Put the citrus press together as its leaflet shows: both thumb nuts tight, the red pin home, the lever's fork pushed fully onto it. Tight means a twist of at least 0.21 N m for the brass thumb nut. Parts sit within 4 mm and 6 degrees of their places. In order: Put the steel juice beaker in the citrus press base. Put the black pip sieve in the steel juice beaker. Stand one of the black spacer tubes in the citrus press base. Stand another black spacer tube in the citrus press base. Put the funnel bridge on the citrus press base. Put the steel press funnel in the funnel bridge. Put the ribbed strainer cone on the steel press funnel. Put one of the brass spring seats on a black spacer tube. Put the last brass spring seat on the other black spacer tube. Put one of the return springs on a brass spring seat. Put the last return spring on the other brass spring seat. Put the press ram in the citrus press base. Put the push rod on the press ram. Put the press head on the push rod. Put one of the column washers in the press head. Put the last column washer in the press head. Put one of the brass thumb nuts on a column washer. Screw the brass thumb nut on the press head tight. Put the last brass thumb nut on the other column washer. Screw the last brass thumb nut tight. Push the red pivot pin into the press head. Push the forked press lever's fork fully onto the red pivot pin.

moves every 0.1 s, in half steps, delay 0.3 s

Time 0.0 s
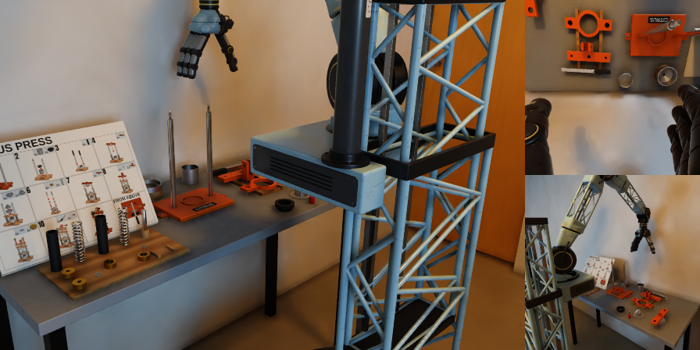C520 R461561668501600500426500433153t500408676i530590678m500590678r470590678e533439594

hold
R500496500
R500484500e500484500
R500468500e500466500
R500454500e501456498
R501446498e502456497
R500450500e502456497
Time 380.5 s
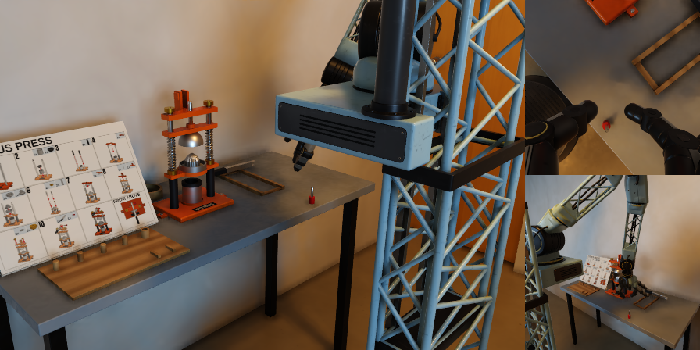C520 R530623625461592503496495600034t500469676i530625657m500526678r470622660e605454622

R527526500499494504500
R516512499i500501499r500501499
hold
R498500499
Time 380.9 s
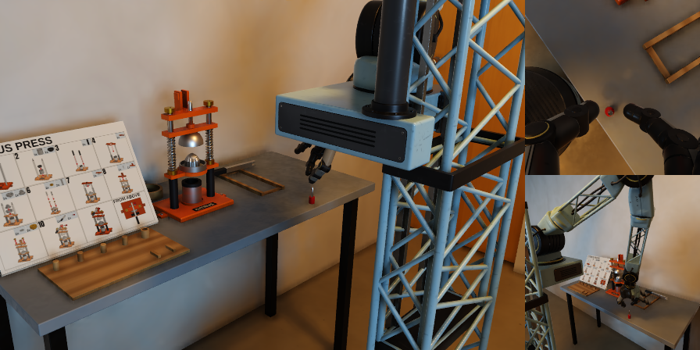C520 R540632625455589500487494599032t500471676i530624658m500525678r470623658e623466622

Ri500502498
R499510502
R496532505
R495554506
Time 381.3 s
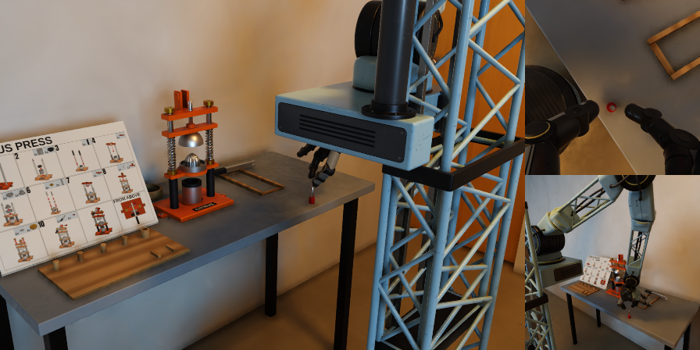C520 R542634625454589499486494599033t500471676i530623658m500526678r470625657e625468621

R496564505
R499560502
R500546500
R500530500
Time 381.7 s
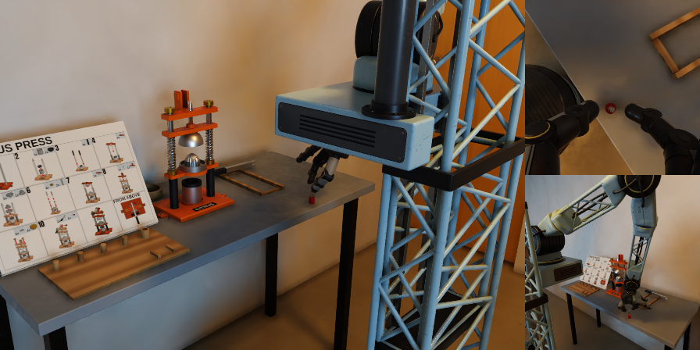C520 R541640625454589498486494599033t500471676i530623659m500526678r470625657e625475625

R498514499
R500506500503500500500
hold
hold
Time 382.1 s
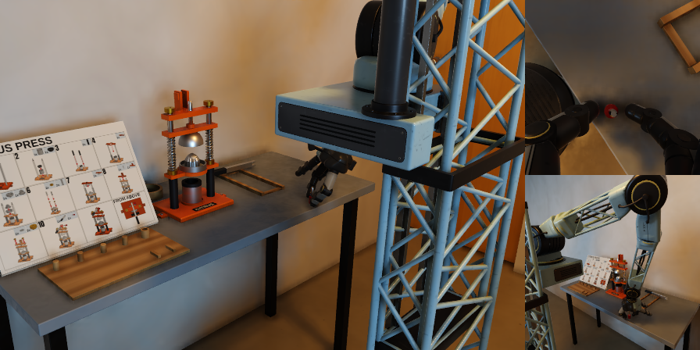C520 R541650625454589498486495599032t500472676i530623659m500526678r470624657e626486629

Rt500502500i500502498m500498500
Rt500505500m500494500
Rt500509500m500491500
Rt500511500m500489500
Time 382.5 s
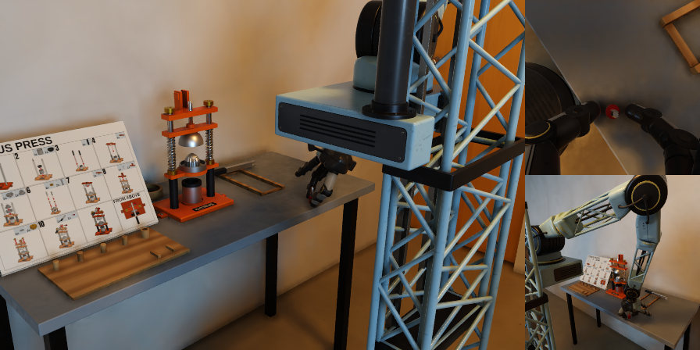C520 R541650625454589498486495599031t500472675i530623659m500526678r470624657e626486629

Rt500502500i500502498m500498500
Rt500506498i500500499m500492497r500496503
Rt500509497i500497503m500486494r500493506
Rt500513495i500494505m500481492r500493506
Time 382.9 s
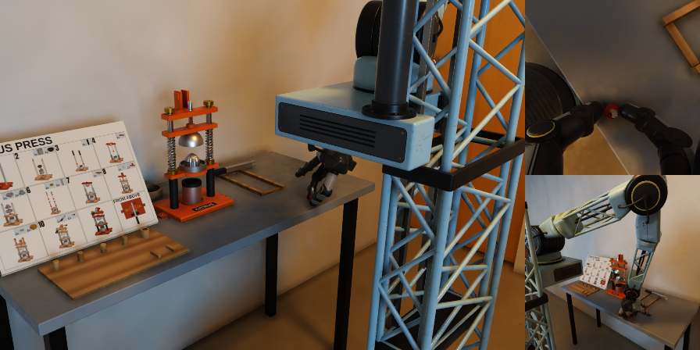C520 R541650625454589498486495599016t500478676i530622659m500517678r470624657e626486629

R499504504i500493505r500492506
Ri500492506r500492506
Rr500492506
Ri500493505r500492505
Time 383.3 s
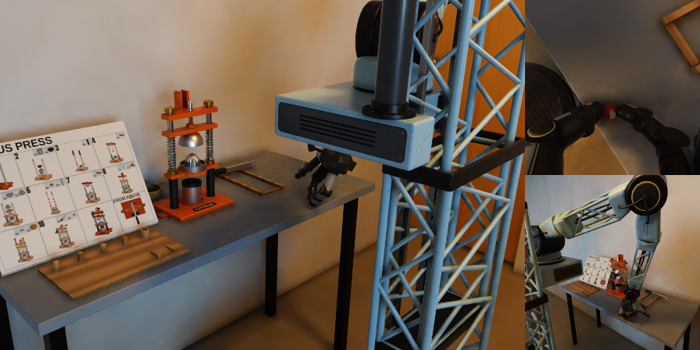C520 R541651625454589498486495599013t500479675i530617664m500515677r470618662e626486629

Ri500496503r500492505
R500494503i500498501r500492505
R500474503t500512496r500492505
R498450499t500509498m500489496r500493504
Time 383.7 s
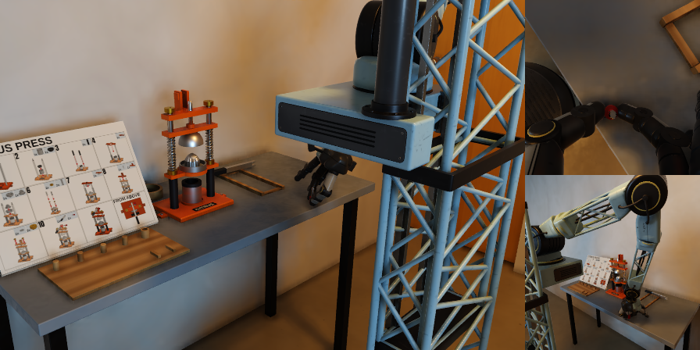C520 R541651625454589498486494599012t500479675i530609670m500515677r470608669e626486629

R498432499t500505499m500495498
R500420500
R500404500t500506498m500492497
R498392499t500507497m500489496r500499500
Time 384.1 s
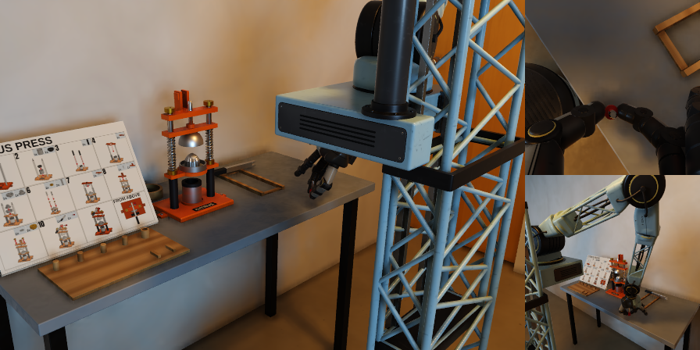C520 R541643625454589499486494599013t500479675i530603673m500515677r470599675e626481627

R498388499t500509497m500487495
R493392500500498497500t500510496m500485494r500499500
R482404501500496493500t500511496m500483493r500497501
R470414503500494490500e422402448
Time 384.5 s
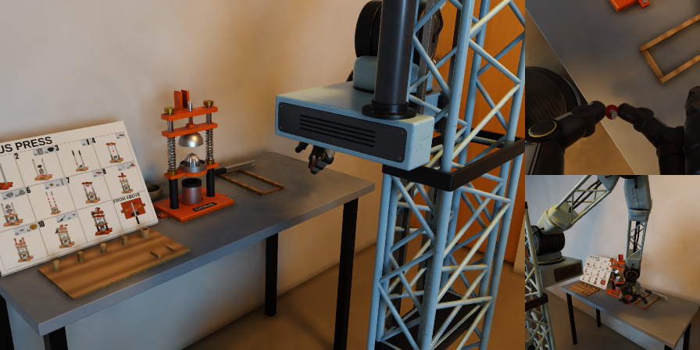C520 R541622625454589500486493599013t500480675i530603673m500516677r470597675e623460617

R465430504501492486500t500512496m500482493e408414456
R462444505503490482500e391426463
R455452504504490481500e384434465
R455454504504490481500e388442461
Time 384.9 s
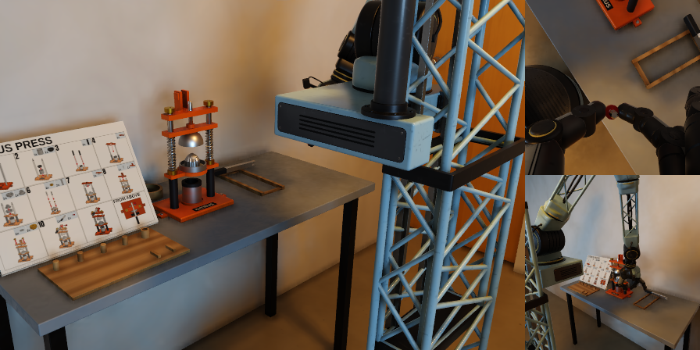C520 R537602626460592499482494598012t500480675i530603673m500516677r470595676e611436604

R460462503504492481500e397454465
R462472502503492482500e406466469
R462476502505492484500e413474469
R463478503505492484500e421478470
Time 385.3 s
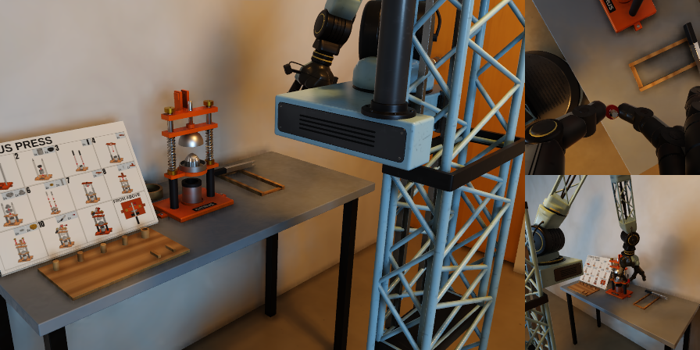C520 R529592627474596499475494597012t500480675i530603673m500516677r470595676e588422596

R463476503505492484500t500510496i500505497m500485494e428482470
R460478503506492482500t500511496m500483493e431486472
R459480502507492480500t500510496m500485494e432490475
R459482502507492480500t500508497m500487495e435494477
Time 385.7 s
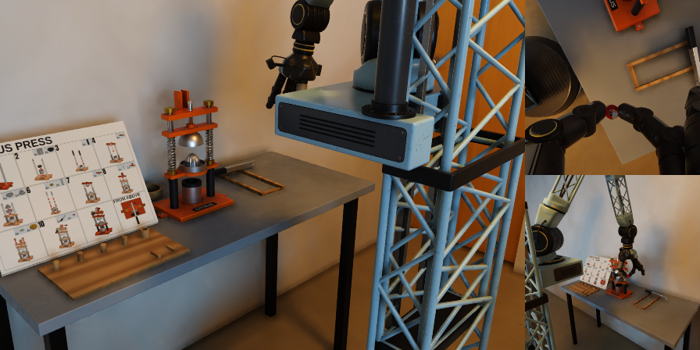C520 R521587627486599501469494595012t500480675i530603673m500516677r470595676e570416589

R459482502507490480500t500510496m500485494e440496481
R459482502507490480500t500508497m500487495e448500487
R452482502509490477500e447506491
R436482503511488471500t500507498m500488496e437514499
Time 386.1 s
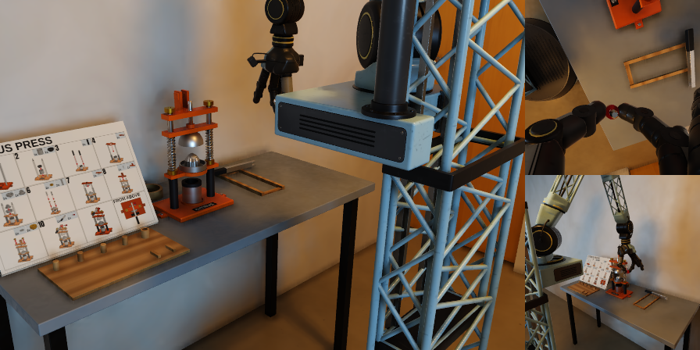C520 R513583629499600505462495592012t500480675i530607671m500516677r470595676e556413584

R423480504515484466500t500508497m500488495e431522510
R412478503519482460500t500509496m500486494e425534522
R402476506524480456500t500511496m500484493e413550538
R396478506526478457500t500512495m500482492e408562545
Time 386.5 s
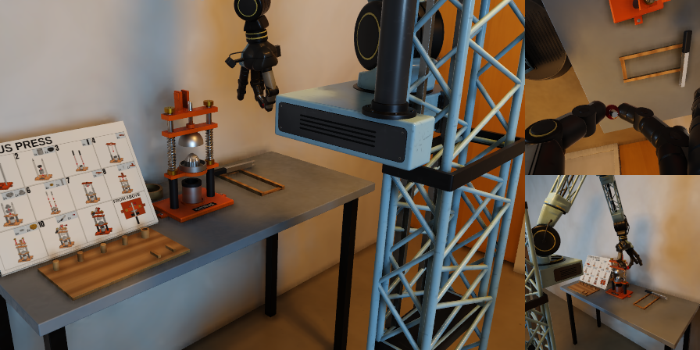C520 R502579630517598513454496589013t500480675i530608671m500516677r470595676e544414582

R405480505527480460500m500481492e402562533
R414482502527482463500e394560510
R414484502527482466500
R413484504529482464500
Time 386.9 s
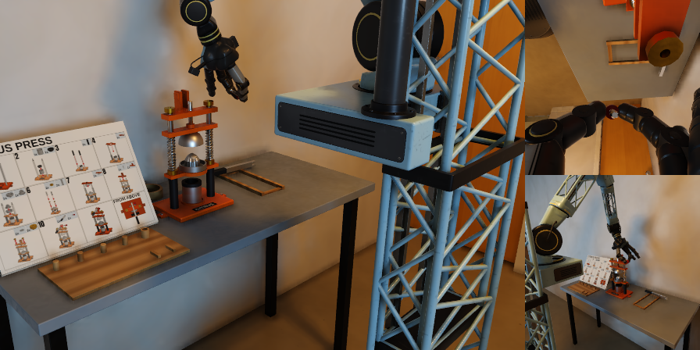C520 R482573632541585533441498580012t500480675i530608671m500516677r470595676e528424589

R416484503530482465500
R424486502527484470500
R442488502522486476500
R470494500512492487500
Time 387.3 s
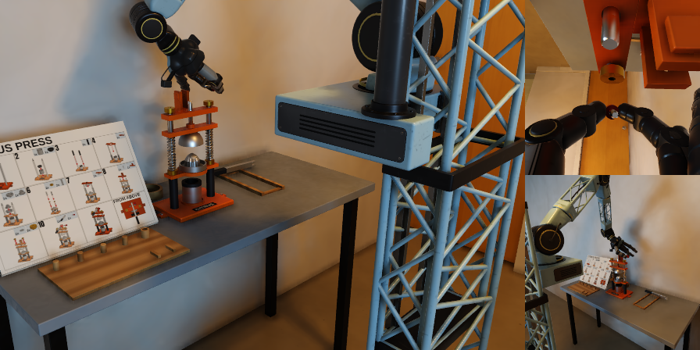C520 R464568634555564554431499572012t500481675i530608671m500516677r470595676e505436589

R493500500
Rt500509497m500485495
Rt500505498m500491497r500499500
Rt500505499m500493498
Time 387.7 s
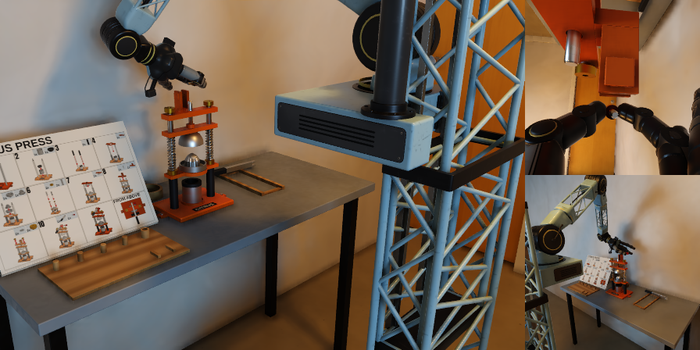C520 R453566634558549565426500567012t500481675i530608671m500516677r470595676e490445584

Rm500492497
R501512498501500498500r500501500
R500526497504500498500e486522509
R500534497504500498500
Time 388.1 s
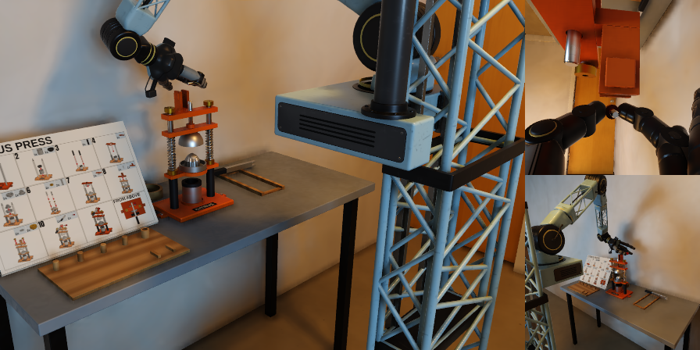C520 R453566634558548565425500567013t500480675i530608671m500516678r470593676e490445584

R500534497502500497500
R501524496
hold
R502502501
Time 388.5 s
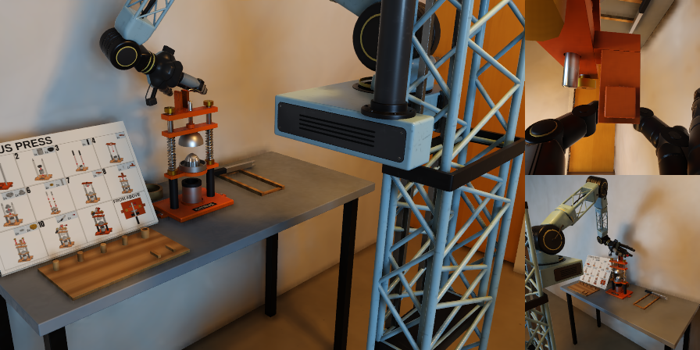C520 R453571634559546566425500567013t500480676i530608671m500516678r470595676e487449585

R502500501
hold
R497498498
R495498496
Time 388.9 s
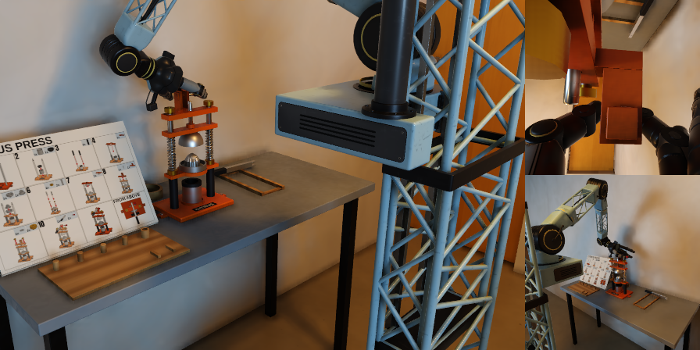C520 R453574633559545566425500567013t500480676i530608671m500516678r470595676e485452585

R494498495500502500500
R493500493
R493500493
R493500493
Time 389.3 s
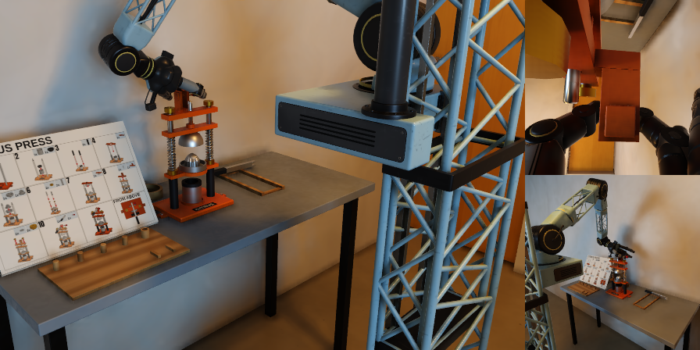C520 R452574633559546566425500567013t500480676i530608671m500516678r470595676e485452585

hold
hold
hold
R495500494
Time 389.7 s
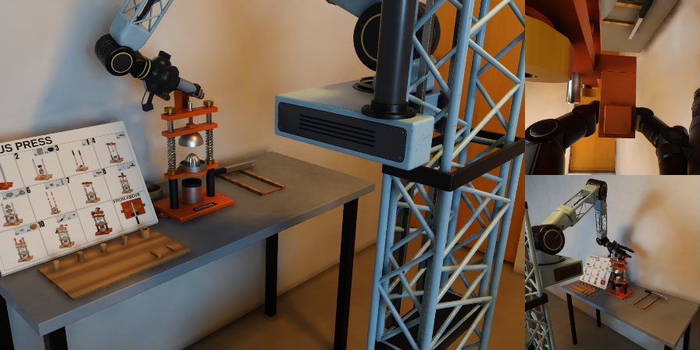C520 R451574631560546566426500567013t500480676i530608671m500516678r470595676e484452584

R489500487
R488498486
R488498489
R491500491
R491500491
